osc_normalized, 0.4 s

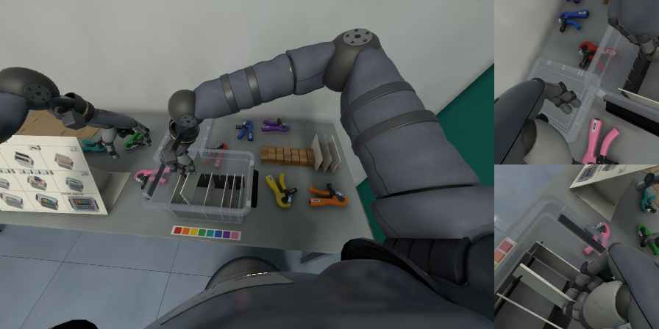R 434 89 204, -7 -22 -97, 31 92 -23, 0, tips 15 35 126, 21 47 121, 4 47 119, -10 40 66, -21 39 59. L 532 243 245, -11 15 -98, -61 77 19, 75, tips 15 -2 124, 24 -92 125, 6 -92 125, -10 -40 66, -21 -39 59. Base. Camera 122 -18 621, 57 -14 -81, -24 -97 0

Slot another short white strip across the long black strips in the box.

[0.001, -0.001, -0.114, 0.000, 0.000, 0.000, 1.00, 0.000, 0.000, 0.000, 0.000, 0.000, 0.000, 0.000, 0.000, 0.000, 0.000, 0.000, 0.000, 0.000, 0.000, 0.000, 0.000, 0.000, 0.000, 0.000, 0.000, 0.000, -0.56, 0.000, 0.000, 0.000, 0.000, 0.000, 0.000, 0.000, 0.000, 0.000, 0.000, 0.000, 0.000, 0.000, 0.000, 0.000, 0.000, 0.000, 0.000]
